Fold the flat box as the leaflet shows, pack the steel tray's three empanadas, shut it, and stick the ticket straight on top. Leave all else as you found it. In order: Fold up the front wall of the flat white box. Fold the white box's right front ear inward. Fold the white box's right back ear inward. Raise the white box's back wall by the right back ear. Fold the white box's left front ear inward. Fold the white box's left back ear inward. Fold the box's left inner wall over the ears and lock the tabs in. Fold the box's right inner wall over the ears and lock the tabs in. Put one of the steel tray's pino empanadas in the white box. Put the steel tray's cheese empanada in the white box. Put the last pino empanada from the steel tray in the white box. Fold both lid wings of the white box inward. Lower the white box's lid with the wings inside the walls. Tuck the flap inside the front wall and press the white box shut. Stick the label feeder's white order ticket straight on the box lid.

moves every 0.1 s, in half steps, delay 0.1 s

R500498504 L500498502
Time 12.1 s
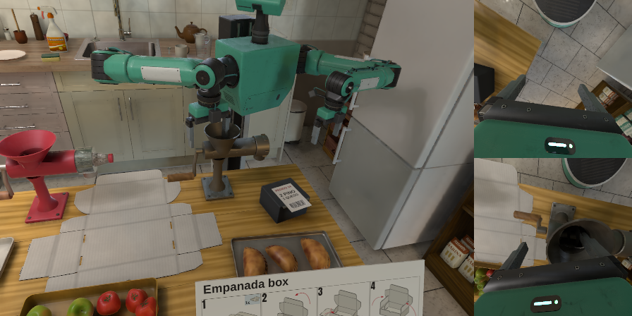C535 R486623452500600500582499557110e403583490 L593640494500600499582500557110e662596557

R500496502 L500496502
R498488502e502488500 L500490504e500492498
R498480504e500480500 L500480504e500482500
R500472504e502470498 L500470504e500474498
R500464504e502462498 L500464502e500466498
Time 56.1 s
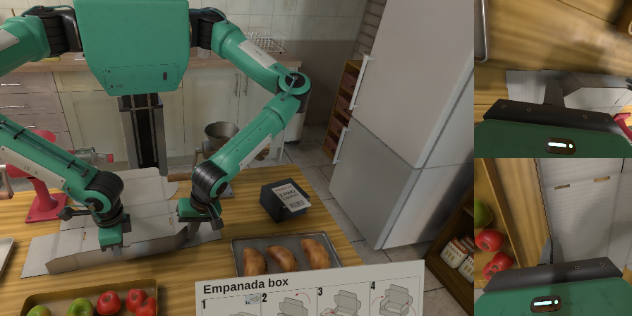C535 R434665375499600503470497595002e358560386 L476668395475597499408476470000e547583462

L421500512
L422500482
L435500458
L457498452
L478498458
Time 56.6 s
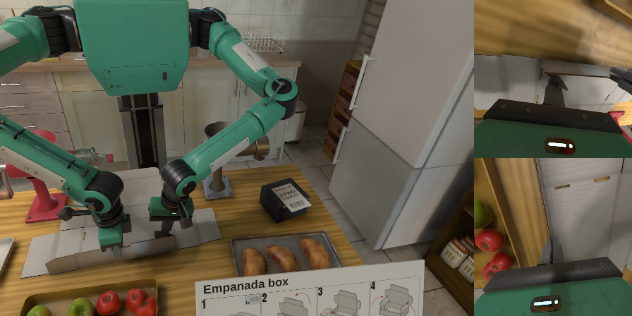C535 R434665375499600503470497595002e358560386 L458668392475597500408476470000e538585454

L491498475
hold
L502500500
hold
hold
L503500506
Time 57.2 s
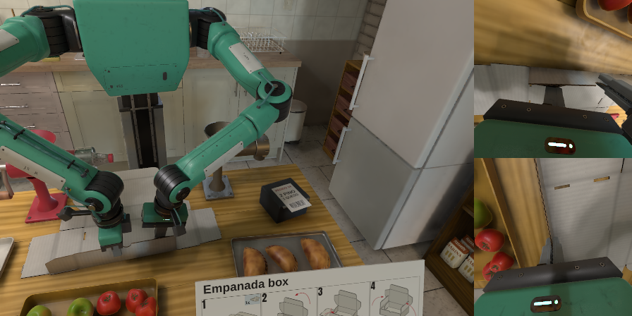C535 R434665375499600503470496595002e358560386 L456668388475597500408476470000e532586451

L511500525
L525500544
L545498552
L563496550
L564488534
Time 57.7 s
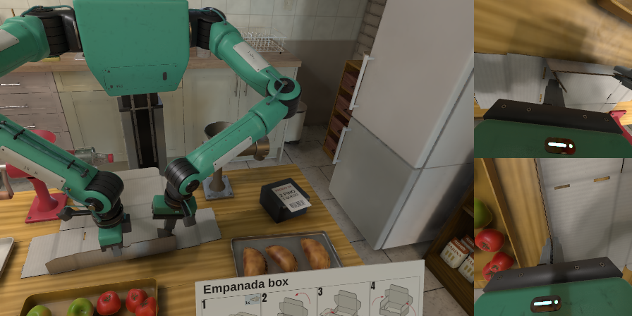C535 R434665375499600503470496595002e358560386 L463668396475597499408476470000e540585456

R500508502 L552476517500500500510e537478526
R500492500 L535456509502500502506e528470517
R502472496 L521444512502502502519
R502458480500500500500 L507458529505504508500
R500458464500504500500 L499480546509508513534
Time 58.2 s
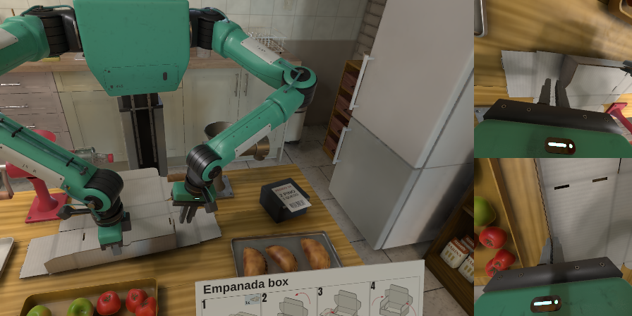C535 R435662374499600503469496595002e357559386 L473658401474596500408475471019e550579464

R501464454 L492502563514510521500
R503470451498504500500 L491514567515510525510
R504474455e514494499 L493534553509508525500
R502478464e514496499 L495546531502506522500
R500486478498502500500e510500499 L497548514500502516500
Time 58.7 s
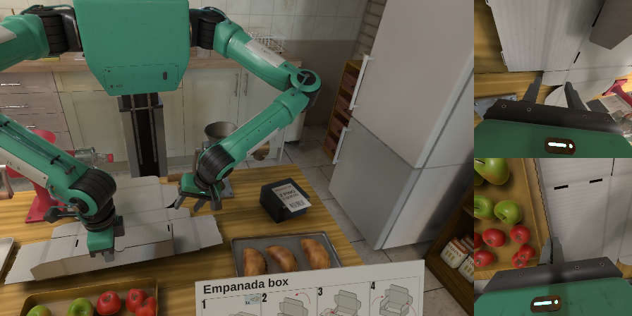C535 R435653362499600503472496596002e357556386 L472662415456589512412460475050e557584473

Re506502499 L496542504497500512500
R498496500 L498524500
hold
hold
hold
hold
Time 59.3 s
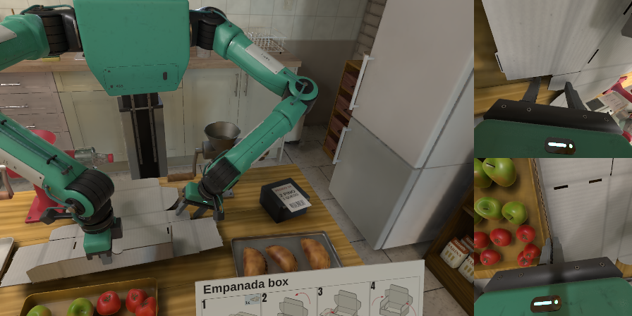C535 R435652360499600503473497596002e358555386 L472670415450586511415453476050e557591477

hold
R500498502 L496498502
hold
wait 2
L488498499
L478498496
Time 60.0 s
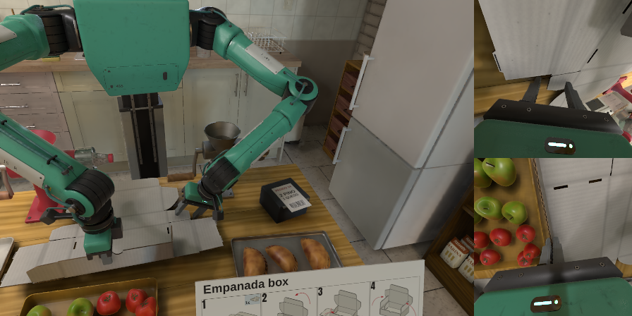C535 R435652360499600503473497596002e358555386 L471669415450586511415453476050e556591476

L475494494
R498502502 L478488496
R498514502 L484482498
R502530504 L488480497
R503542506 L494484497
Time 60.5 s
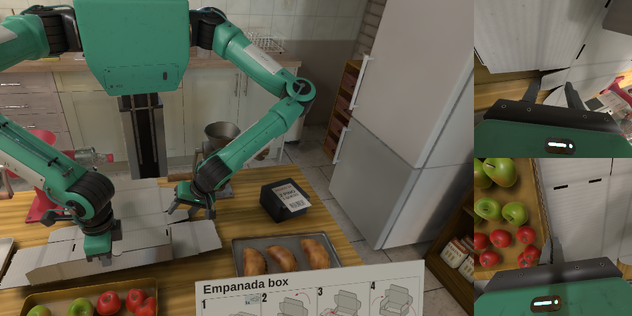C535 R435654359498600502473497596002e358555386 L466667414450586511415454476051e554591473

R503546508
R501540506
R501532506e514522501 L496496500
R501522506e512514501 L486490497497498494500
R501518506e512514501 L473482493495496486500
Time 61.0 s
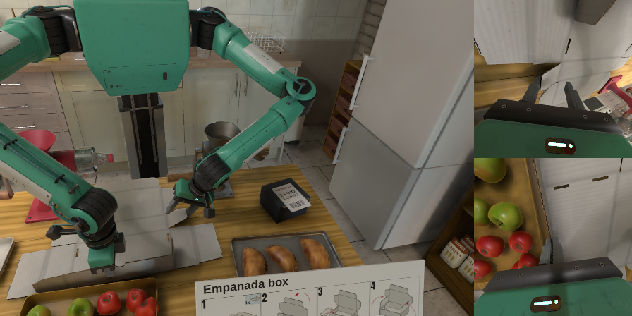C535 R435665359499600502473497596002e360562386 L465666414450586511415454476051e554590473

R501514508e512512501 L459482488492496477500
L450488485489494473500
R499514506 L450494483487494469500
L454500483485494469500e441470436
L454508483483494470500
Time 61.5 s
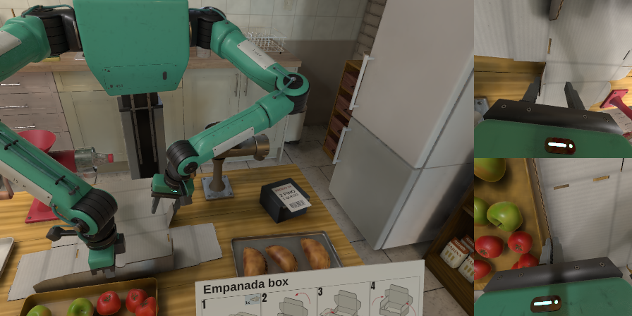C535 R435665359499600502473497596002e361562386 L454662410471596501407472475050e546583461

L454516485481494472503
L458526486481496476500
L467532489482496480500
L477534492486498485500
L483530496491500491500
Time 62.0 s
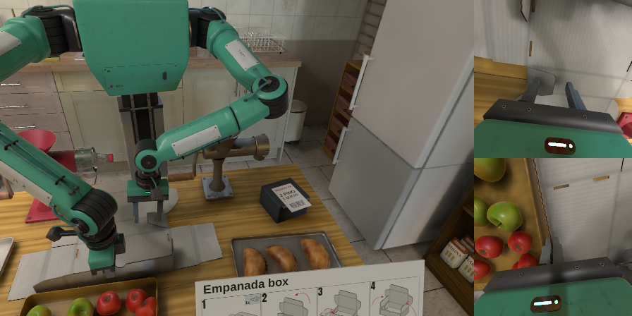C535 R435665359499600503473497596002e361563386 L444669406494599484404490473054e529581448

L492518499494500497500
hold
L500504502
L500502502
L511488505502500500500
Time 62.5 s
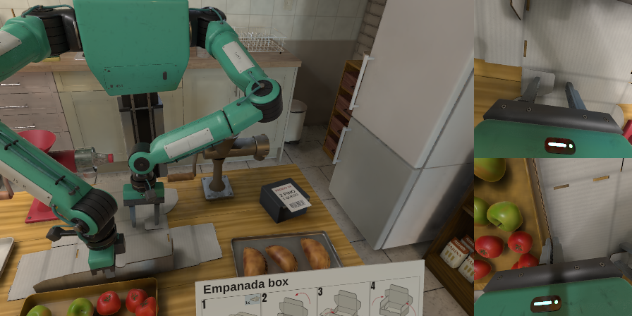C535 R435665359499600502473498596002e361563386 L442672406497598480404492473054e525583446

L521474508504500496496
L537470510503500494500
L548478515501500492494e527470507
L550490517501500494500
L546500515502500496496
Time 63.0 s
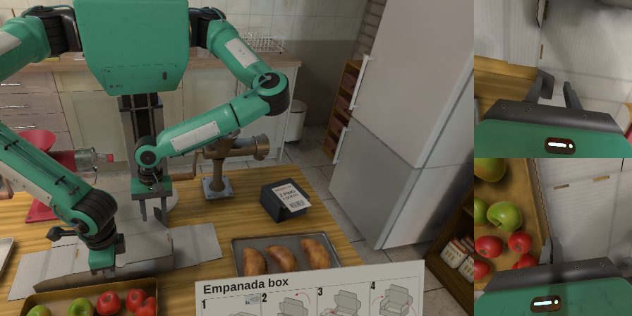C535 R435665359499600503473497596002e361563386 L450667408503598482404498473044e530578447

L539508512502500496500
L531510511
L519506506
hold
hold
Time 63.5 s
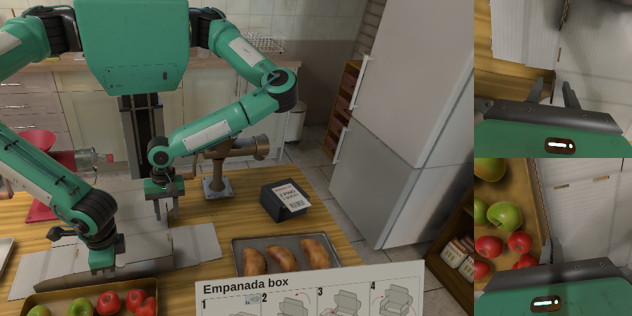C535 R435665359499600503473497596002e361563386 L458668410505598483404500473040e535577451

hold
hold
R499482508496498498500 L498484502496498498500
R499450508492498499500 L496468502492496497503
R499430506490498497500e482452500 L495460507490498497500e500488498
R499434508490498497500e484454502 L497462508488500497500e502480498
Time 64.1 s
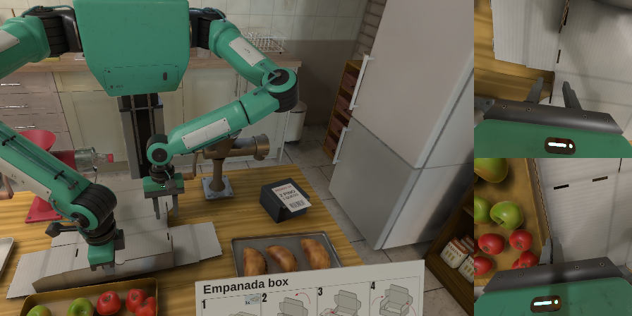C535 R435661360500600500472500596002e358559386 L458665410506598480404500472043e536576450

R499442508490500497500e486462501 L499466508488500497500e502474496
R501448508492500497500e488470503 L501470506488500497500e500482498
R499454506492500499500 L500474504490500497500
R498458504494500499500 L500474502489500495500
R504460496494500499500 L505476493485500495500
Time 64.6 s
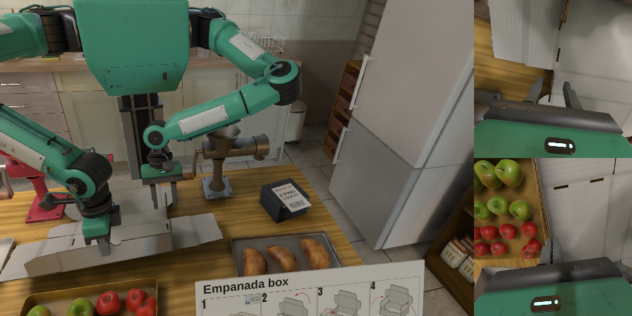C535 R435646361502600492472509596002e353548387 L457657411508595470404500472043e537571450

R511462485492500499500 L508478483483500496500
R519464470492500499500 L519478468481500494500
R524468457494500499500e526494497 L526480455479500494500
R527476451496500498500e534500497 L529486449479500494500
R529484451496500498500e536508496 L529490451479500494500
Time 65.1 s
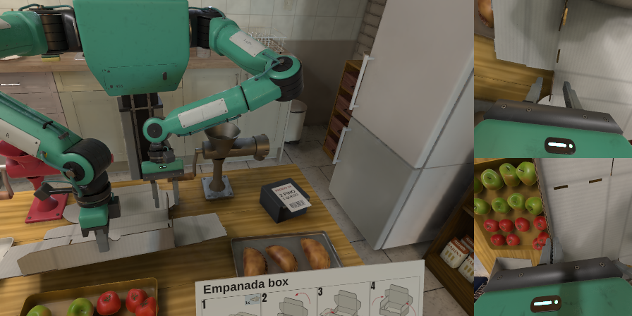C535 R438637355504599487472514595002e354544387 L461651405513589456404500472043e537568450

R528492457494500497500e536510496 L528494455481500494500
R526494461490502497500 L526496459485500495500
R527498465490502497500 L528498463487500495500e504500504
R531498467490500497500 L531498465486500497500e507498505
R531500467490500497500 L533498465486500497500
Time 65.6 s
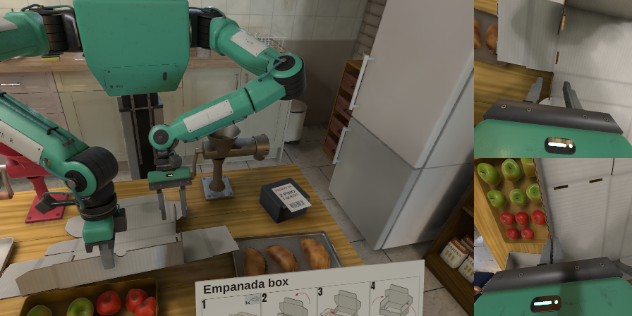C535 R445634343505598481473520594002e362545386 L468650392517581443404501472043e539567451

R533500467490500497500 L535498464485500495497
R533500469490500497500 L533500467485500495500
R531498471490500497500 L531500469485500495500
R520498484 L520498482
hold
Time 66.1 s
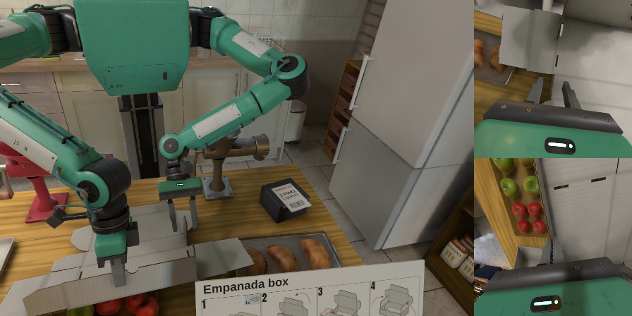C535 R454635334508596474472527592002e371548386 L477650382520572433404500472040e542568454

hold
R498496502
hold
L500500502
hold
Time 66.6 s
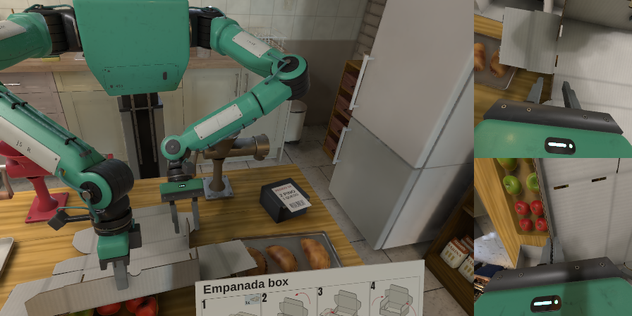C535 R454635333508596473473528592002e371549386 L478650382520571432404500472040e542568454

hold
hold
R498500502 L500504498500500500482e496502496
L501512494500500500460e493502495
R500500502 L503512494
hold
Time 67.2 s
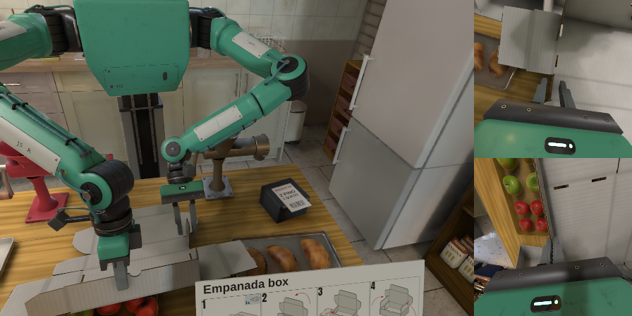C535 R454635333508596473473528592002e371549386 L478651381520571433404500472015e541569453

L500502502
hold
L500498502
L500496502502502500500
R502496500500500500500 L502490500508502501500
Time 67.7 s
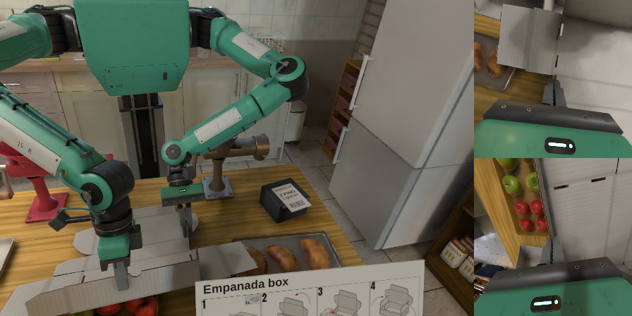C535 R455635333508596473473528592002e372549386 L478652380520571433404500471002e541569453

R504494498502500502500 L504484500515500505500
R506492497504500502500 L504480500519500506500
R504494498504500502500 L504480502523500508500
R504496498504500502500 L504482500525500508500
R504498498504500502500 L504484500527500507500e498470496
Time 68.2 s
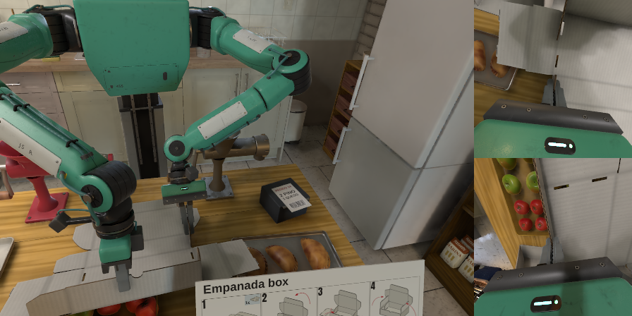C535 R456634332507597476473525593002e374550386 L479648379517580442404500471002e542564453

R504500498504500500500 L506486499531500509500e495470494
R504500498504498500500e516508502 L506488499533500509500
R504500498e522508500 L506490497537500510500
R506496497502500502500 L506488497539500512500
R504502498502500502500 L506492499541500512500
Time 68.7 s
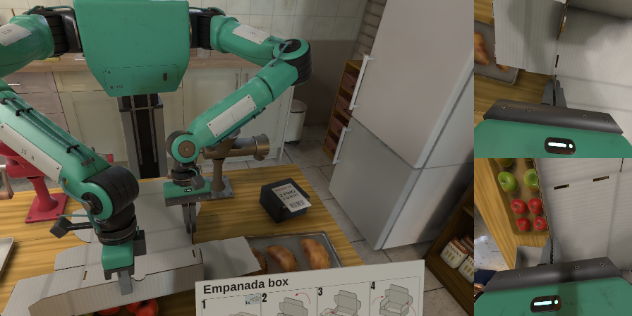C535 R457635331506598480472521594002e377551387 L481645378510593466404500472002e541557452

R504500498502500500500 L504492500541500512500
R502500500502500500500 L502492500541500512500
R500500500504500500500 L502494504541500512500
R498500504504500500500 L501496508541500510500
R499500506504502500500 L501496510539502510500
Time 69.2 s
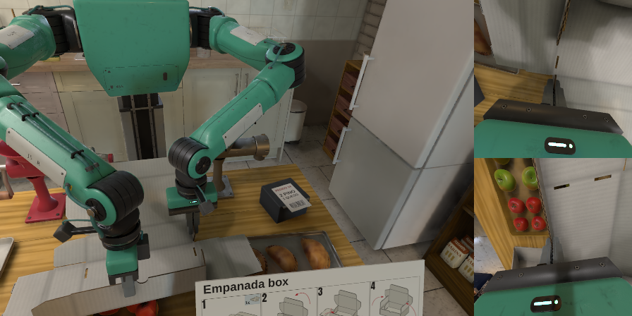C535 R458637331504599484471516594002e380554387 L482642376500600499404500471002e536559448

R497500508502502500500 L501498512539502510500
R497500508502502500500 L501498512537500510500
L501500512527500507500
R498496500
L501502512506502499500
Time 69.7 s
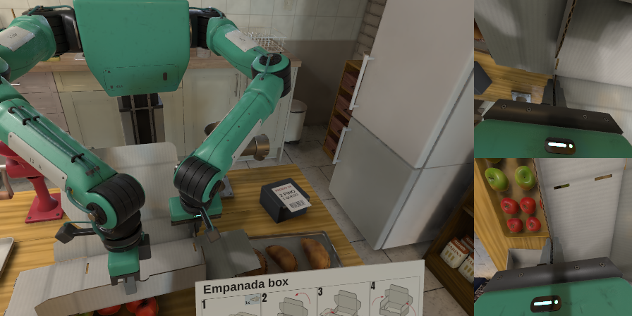C535 R458638333503599489471511595002e381555387 L482642376491596527404499471002e527565444

hold
R498494498498502498500 L501500510508502499500
R496498504500502498500 L499502514519502504500
R495502515502502500500 L498502522531502507500
R494502523506502499500 L497502530537502510500
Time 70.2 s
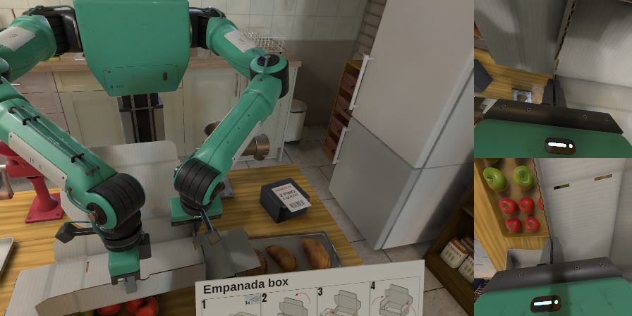C535 R458638334502600490471510595002e381555387 L482642377490594531404499471002e525566443

R493502529506502501500 L496502537537502510500
R491500535506502501500 L494502545535502509500
R490498539508504501500e492498499 L493502551531502507500e473522493
R487498548508504501500e486496497 L490504559527502505500e494526505
R484500556506504501500 L487506570525502506500
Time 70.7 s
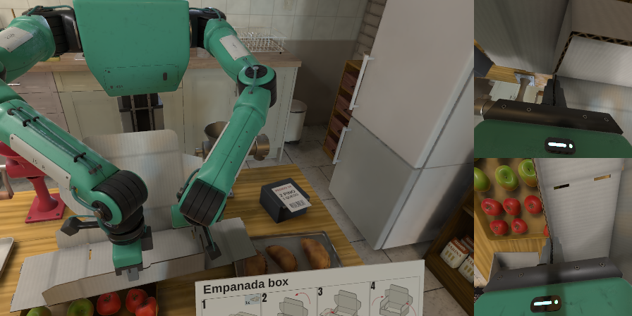C535 R456640343500600499470501595002e379555387 L481642385483581556404499471002e519571440

R483504568 L486510582523502506500
R481504574500504498500e464484498 L485512588522500504500
R481508572e472488497 L485516586519502504500
R483510566e476494498 L488518580514502503500
R486518556e484498500 L491524571512502503500
